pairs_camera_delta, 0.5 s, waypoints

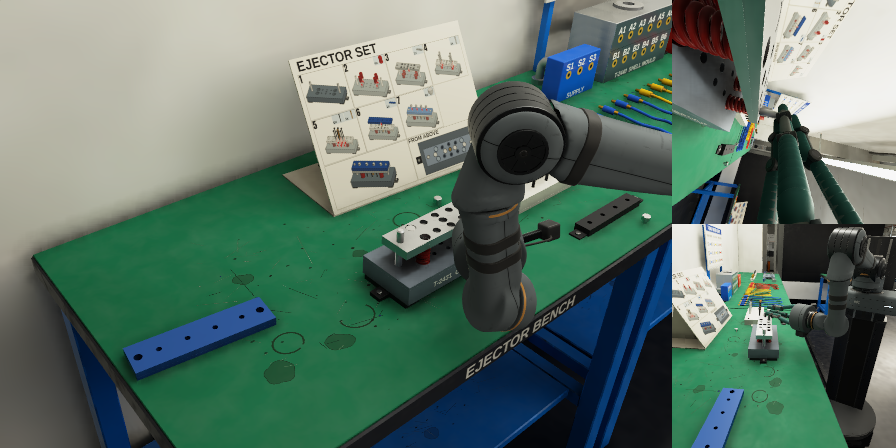R 232 -51 1125, 9 -50 86, -86 -47 -19, 14. Base. Camera 722, 0 -83 -56

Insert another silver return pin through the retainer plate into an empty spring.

position x=+0 y=+9 z=+6 rotation rx=+0.8 ry=-0.2 rz=+0.3 grip=-6 | base forward=+0 left=+0 turn_left=+0.0
